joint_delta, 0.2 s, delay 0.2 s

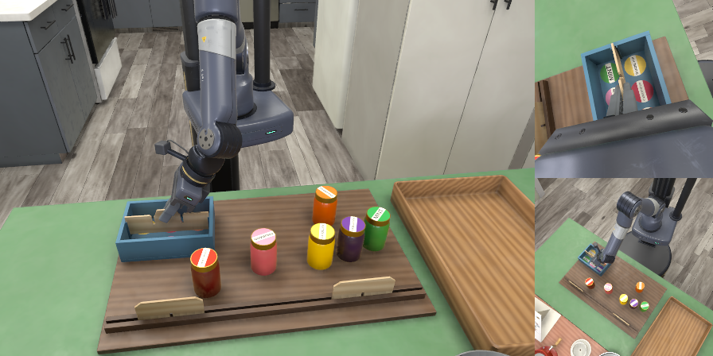R joints 19 49 94 -52 48 -53, 431 -267 79, -17 -56 -81, -96 28 0, 3. Torso joints 496. Base. Camera 1136 -314 662, -75 31 -58, 38 93 0

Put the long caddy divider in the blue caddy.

R499515498490491514497 B500500500
